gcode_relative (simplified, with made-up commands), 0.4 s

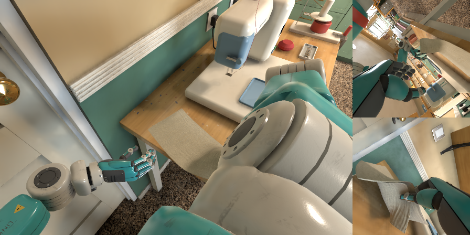R 90 -328 821, 61 -16 -77, 77 -8 63, 4, tips 16 27 83, 11 35 83, 3 49 83, -8 57 80, -18 62 71. L 240 -169 899, 14 -96 -26, 99 14 0, 30, tips 10 -11 82, 14 -51 83, 3 -51 83, -8 -51 80, -18 -53 72. Head -55 52. Camera 80 -64 1253, 35 -50 -79, -82 -57 0

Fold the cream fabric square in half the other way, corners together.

T1 G91 G1 X6.5 Y-1.8 Z-0.5 A1.1 B0.8 C0.0 S33.1
T1 M100 (thumb) -4.1 -37.7 3.3
T1 M100 (index) 4.2 34.3 1.4
T1 M100 (middle) -1.0 -0.1 0.0
T1 M100 (ring) -0.1 -7.5 0.0
T1 M100 (little) -0.1 -12.2 0.9
T2 G91 G1 X0.0 Y0.0 Z0.0 A0.0 B0.0 C0.0 S30.6
